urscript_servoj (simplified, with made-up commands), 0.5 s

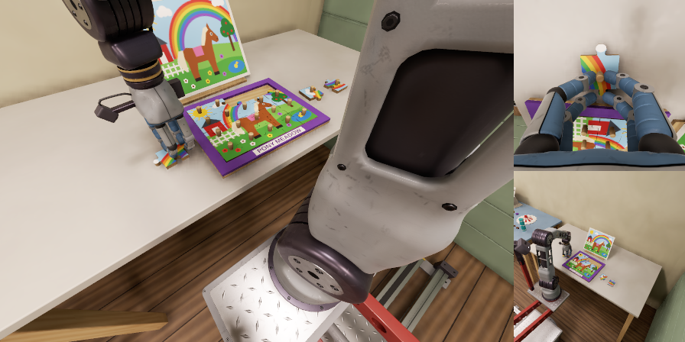R joints -18 0 127 0 53 11, 657 110 25, 0 0 -100, 99 12 0, 9, tips 18 -11 148, 18 14 147, -18 12 146, -18 -12 146. Torso joints 124. Base. Camera 301 146 328, 49 -36 -79, -59 -81 0
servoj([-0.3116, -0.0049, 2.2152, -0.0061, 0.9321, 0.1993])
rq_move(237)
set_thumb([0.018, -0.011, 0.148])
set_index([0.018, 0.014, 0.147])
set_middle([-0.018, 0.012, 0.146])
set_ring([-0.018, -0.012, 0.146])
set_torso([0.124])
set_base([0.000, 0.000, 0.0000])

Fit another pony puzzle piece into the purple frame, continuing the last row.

servoj([-0.3119, -0.0039, 2.2161, -0.0069, 0.9297, 0.2002])
set_thumb([0.018, -0.011, 0.146])
set_index([0.018, 0.013, 0.147])
set_middle([-0.018, 0.005, 0.146])
set_ring([-0.018, -0.005, 0.146])
